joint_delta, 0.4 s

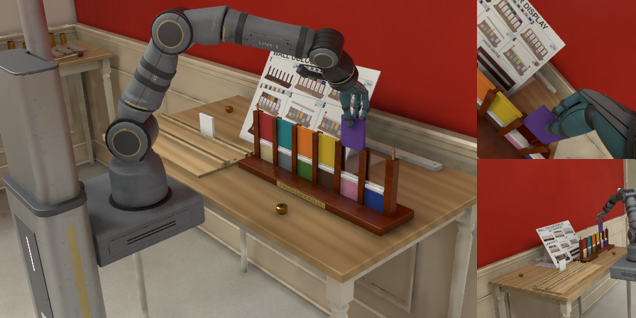R joints 44 20 -6 83 36 56 -64, 449 -312 998, 0 0 -100, 100 0 0, 4, tips 12 32 105, 18 49 106, 3 48 106. Torso joints 470. Base. Camera -499 -1106 1461, 56 72 -41, 78 -63 -5

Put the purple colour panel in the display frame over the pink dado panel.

R508519507533523466471496t499507498i500497499m500497499
